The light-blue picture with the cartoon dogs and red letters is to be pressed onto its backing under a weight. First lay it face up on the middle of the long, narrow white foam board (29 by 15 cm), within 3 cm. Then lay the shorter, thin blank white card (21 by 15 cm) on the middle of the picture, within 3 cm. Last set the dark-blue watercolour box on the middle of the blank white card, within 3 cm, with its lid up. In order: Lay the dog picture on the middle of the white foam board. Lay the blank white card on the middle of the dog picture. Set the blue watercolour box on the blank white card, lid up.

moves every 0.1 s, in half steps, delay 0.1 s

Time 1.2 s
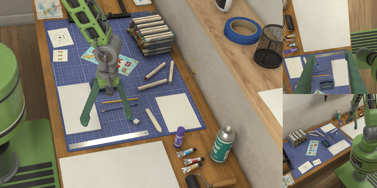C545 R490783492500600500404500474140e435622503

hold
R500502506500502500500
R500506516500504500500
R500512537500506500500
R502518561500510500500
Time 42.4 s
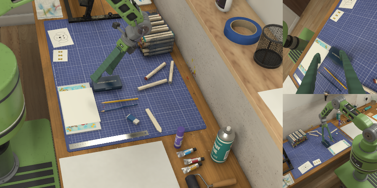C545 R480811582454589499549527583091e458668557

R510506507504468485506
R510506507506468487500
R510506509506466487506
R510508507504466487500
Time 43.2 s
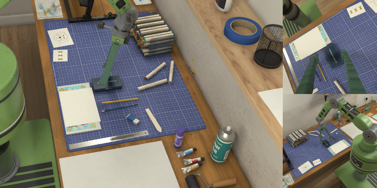C545 R484814585476596488505513599109e451660564

R508508508503466490500
R509508507503470490500
R509506505504476493500
R507502506504484495500
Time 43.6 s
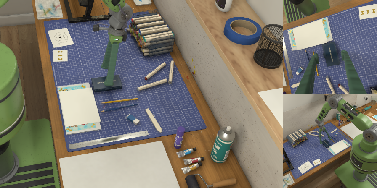C545 R486816587487598486481511598109e448658567

R503502503501490496500
R500502500
R500502500500498500500
hold
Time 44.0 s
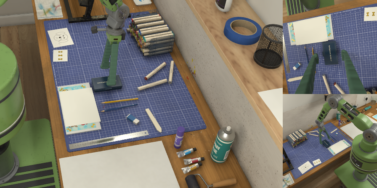C545 R487817587491599487473510596109e447657568

R500500500
hold
hold
R499506498
R497516497
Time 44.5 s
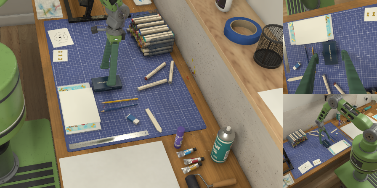C545 R487817587491599487472510596109e447657568

R497526495
R497530495
R495532495
R495530495
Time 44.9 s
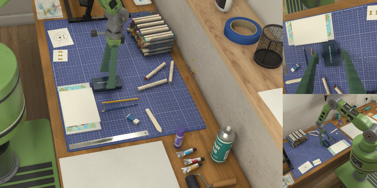C545 R486822586491599487472510596109e448660569

R499524498
R499518498
hold
hold
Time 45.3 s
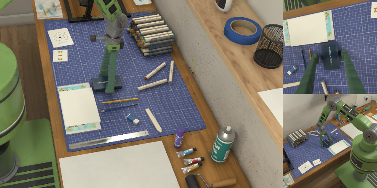C545 R486828586491599487472510596109e450664569

R500500500
R500500500501500498460
R500500500501500498460
R500500500500500500460
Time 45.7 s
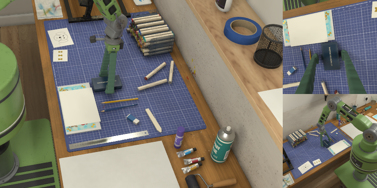C545 R486828586491599487472510596109e449664569

hold
hold
R500500500500500500466
hold
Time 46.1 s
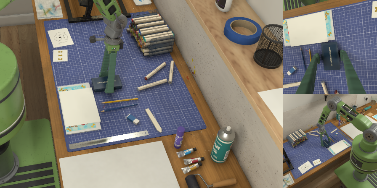C545 R486828585491599487472510596094e450664569

hold
R502500501
hold
hold
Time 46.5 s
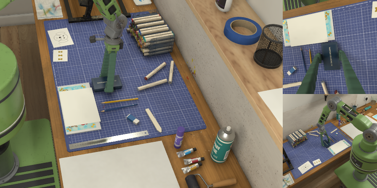C545 R486828585491599487472511596083e450664569

hold
R500498500
R500490500
R500480500
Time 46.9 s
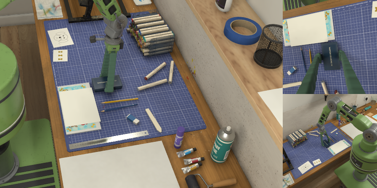C545 R486828585491599487472510596082e449664569

R500466500
R498456499
R500460500
R500474500
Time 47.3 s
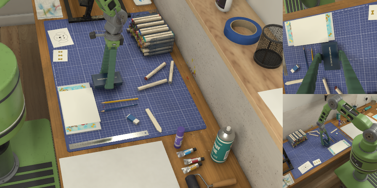C545 R486820586492599487472510596082e447657568

hold
R500498500
hold
R500498500
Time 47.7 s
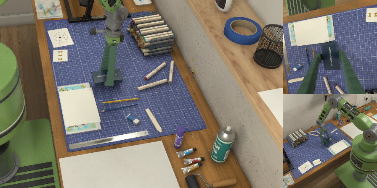C545 R486818586491599487472510596082e447657568

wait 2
R494498492
R485498481
R472498465
R462496450
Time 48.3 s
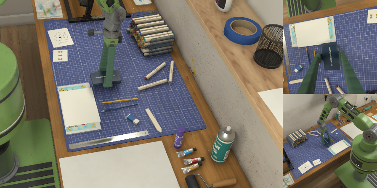C545 R482818581491599487472510596082e446654566

R450496434
R443496424
R439496421
R439496423
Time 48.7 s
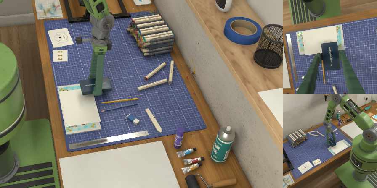C545 R472817567492599488472510596083e446647561

R442498426
R447502431
R461516447
R476530468
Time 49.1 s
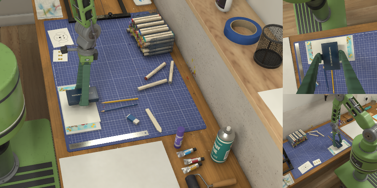C545 R460818552492599488472510596083e446642553

R489532487
R497526497
R500520500
R502516501
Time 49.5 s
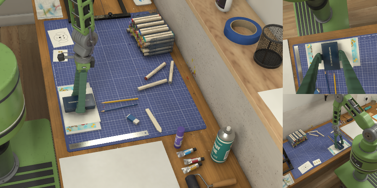C545 R458824549491599487472510596083e449647553

R500508500
R500502500
hold
hold
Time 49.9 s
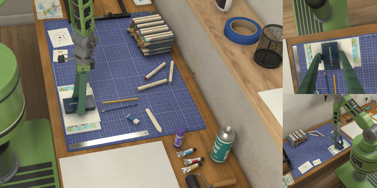C545 R458826549491599487472510596083e450649553

R500500500500500500527
hold
hold
hold
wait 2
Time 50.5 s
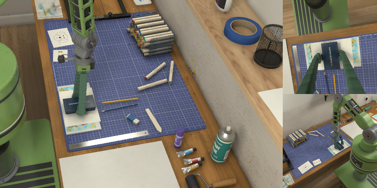C545 R458826549491599487472510596092e450649553

hold
hold
R500494500
R499486502
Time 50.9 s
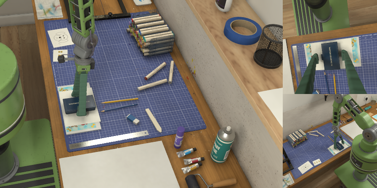C545 R458826549491599487472510596110e450649553

R501470504
R505452505
R512434508
R522420510
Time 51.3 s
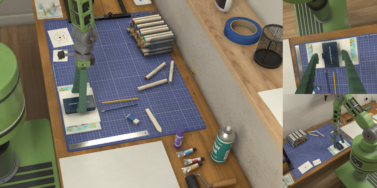C545 R458819550491599487472510596110e447643552

R534416512
R547422511
R554432509
R548444507
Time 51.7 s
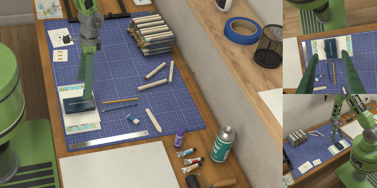C545 R466802552492599487472510596110e438631548

R536458506
R524472503
R514486502
hold
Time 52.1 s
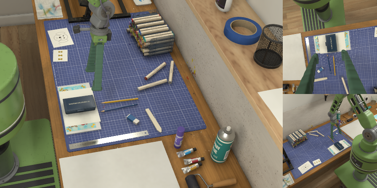C545 R474791553491599487472510596110e436627545

hold
hold
hold
hold
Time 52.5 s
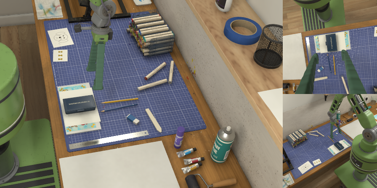C545 R475791553491599487472510596110e436627545

hold
hold
hold
hold
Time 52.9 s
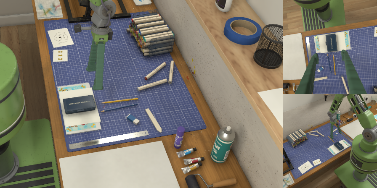C545 R475791553491599487472510596110e436627545

hold
hold
hold
hold
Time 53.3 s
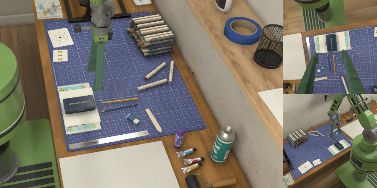C545 R475791553491599487472510596110e436627545

done
